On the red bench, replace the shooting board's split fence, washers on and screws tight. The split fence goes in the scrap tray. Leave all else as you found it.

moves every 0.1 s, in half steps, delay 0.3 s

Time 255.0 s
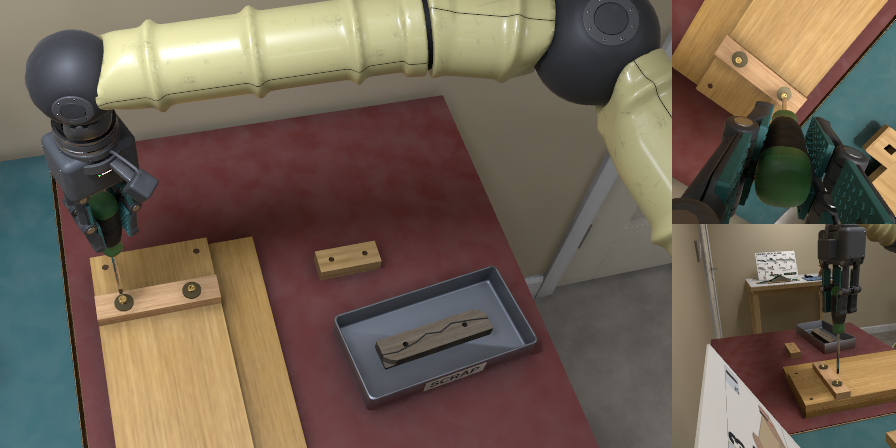C555 R453713396500600500420500440028e573640404

R501498498500506500500
R500500500500514500500
R500506500500526500500
R500516503500532500500
R499524502500520500500
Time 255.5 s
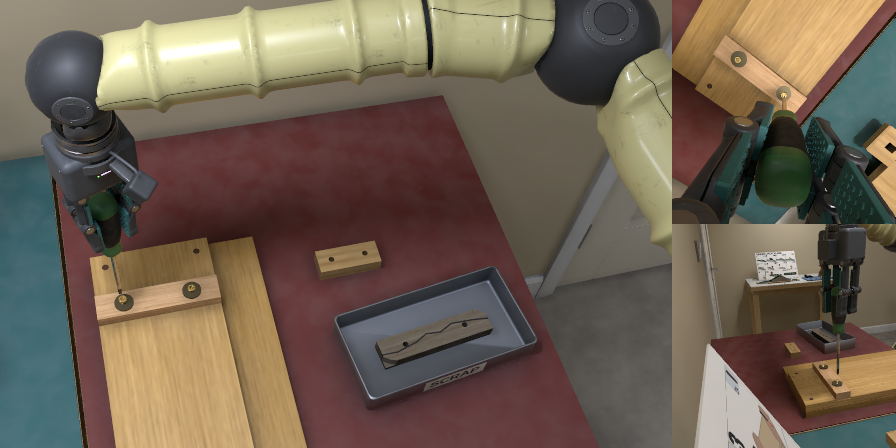C555 R453713396500600500419500441028e573639404

R500528500500514500500e495516504
R501518498500546500500e496502499
R501510498500584500500e496486492
R498510499498600499500e492480487
R498510499498604499500e492476484
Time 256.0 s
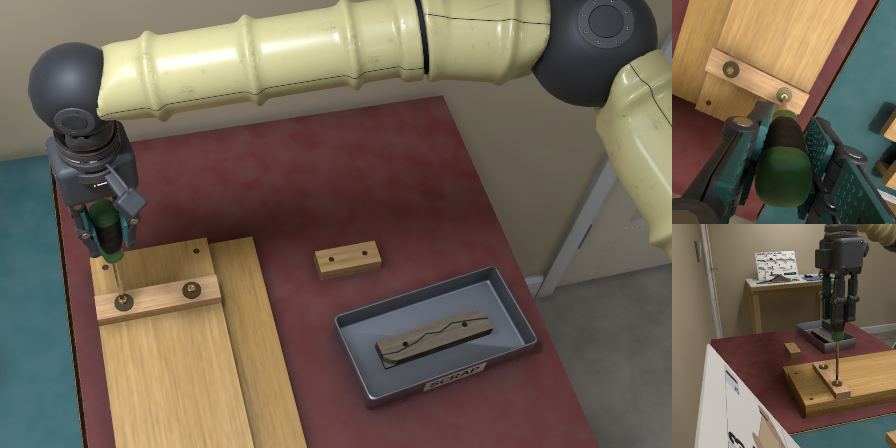C555 R453717397500600500409500460029e572640403

R500510500500604500500e492476484
R500510500500604500500e493478485
R500510500500606500500e491474481
R500510500500604500500e490472480
R498510499501602498500e487472476
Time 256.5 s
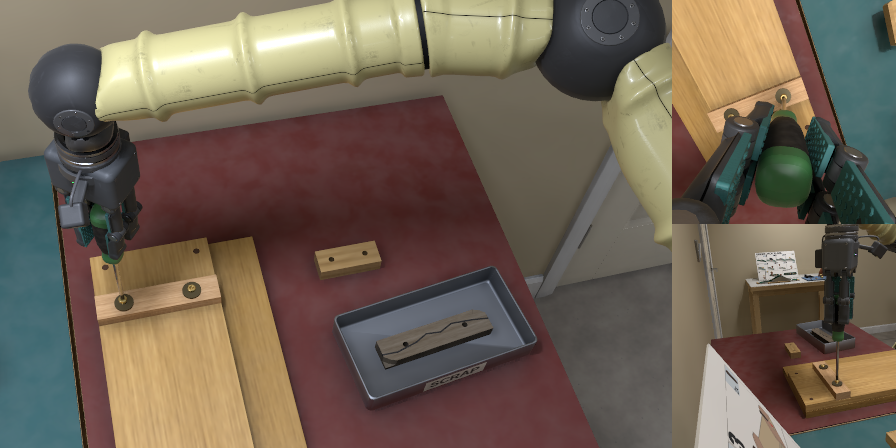C555 R453717396500600500412500547028e571634400

R498510499500604497500e485470472
R500510500498604499500e485470472
R500510500500604500500e487470473
R500510500500604500500e484472471
R498510499500604500500e483472468
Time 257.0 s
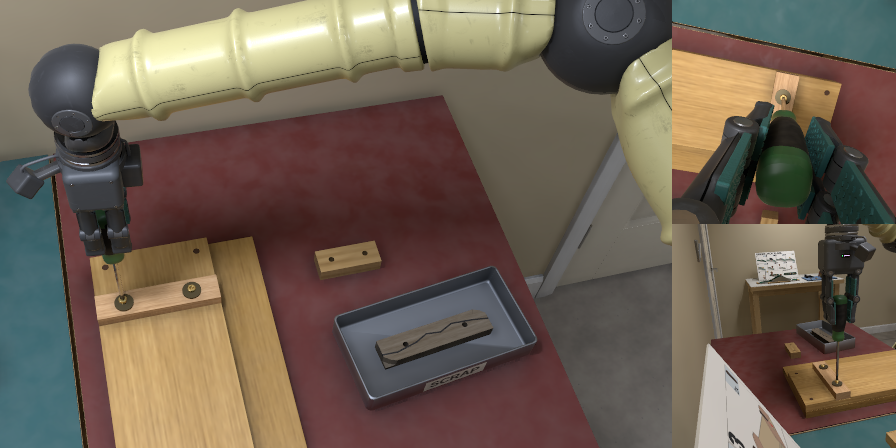C555 R453717397500600500492500600028e569626394

R498510499501604498500e480470463
R498510499500604500500e481470462
R498510499500606500500e480470459
R500510500500606500500e479472458
R500510500500604500500e477472457
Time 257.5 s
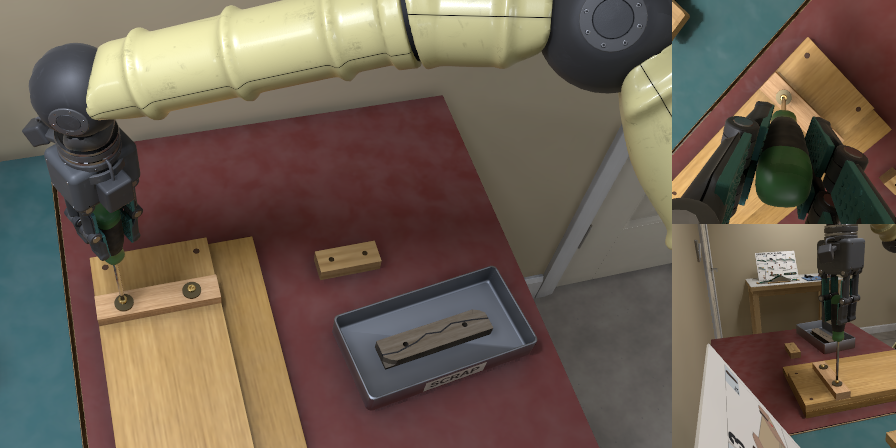C555 R453717397500600500579500561028e565617386

R500510500500604500500e475474453
R500510500501604498500e473476449
R498510499501604498500e471478447
R498510499501604498500e470480446
R501512498501604498500e469484443
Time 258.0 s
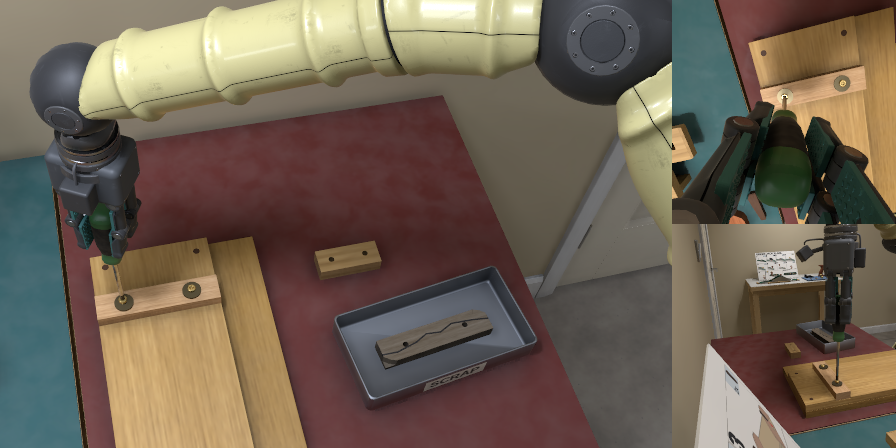C555 R453717397500600499594500466028e560609375

R501512498501604498500e470486442
R501510498501598498500e469490444
R500510497501562498500e478496462
hold
hold
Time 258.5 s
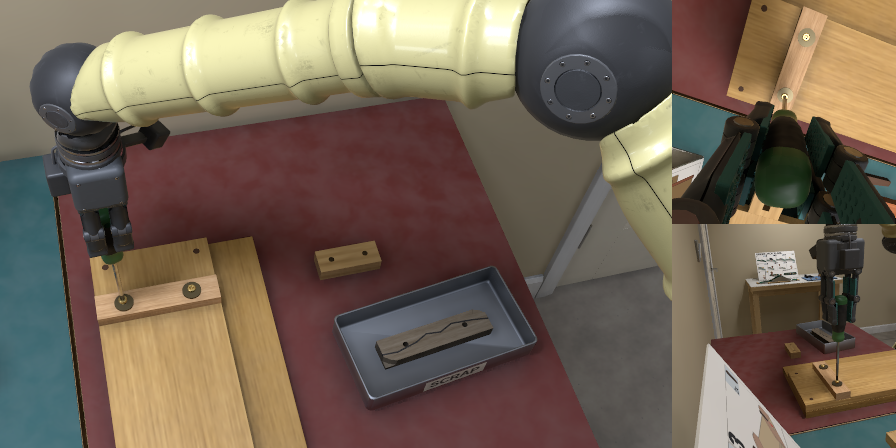C555 R453717397499600499522499402028e554603361

R502510501
R502508501498498499500
R500488500501484498500
R500470500501464498500
R501470498500432500500
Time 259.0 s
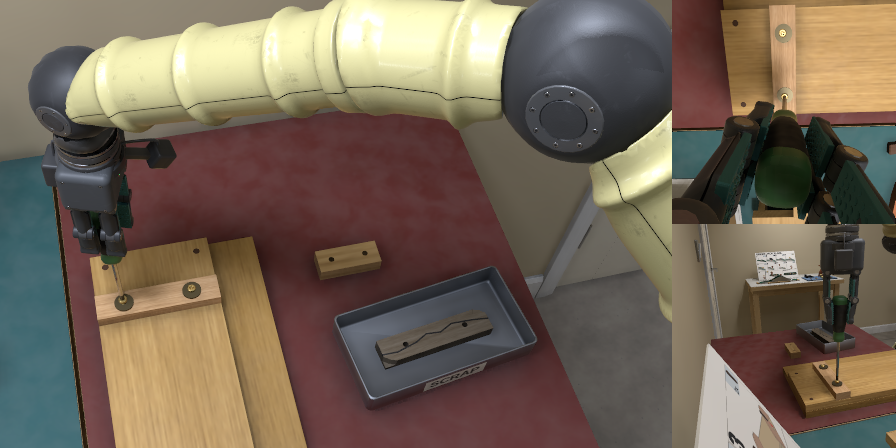C555 R453718396500600500495500400028e551602356

R503488500500404500500e529508553
R502500501501394498500e527520561
R499502502498392499500
R498500499498392499500
R500498497500392500500e524526552
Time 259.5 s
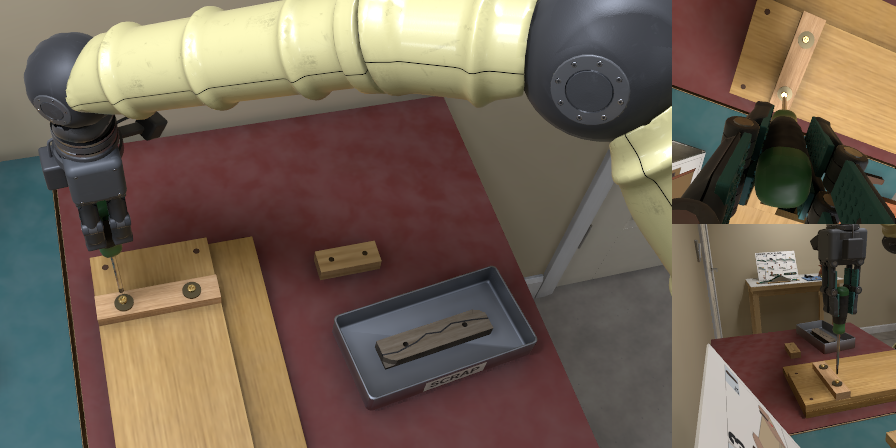C555 R453713396500600501544501410028e556602362

R501500498500392500500
R502500501500392500500e521530550
R500500500500394500500
R500500497500392500500e517532542
R498500499500392500500
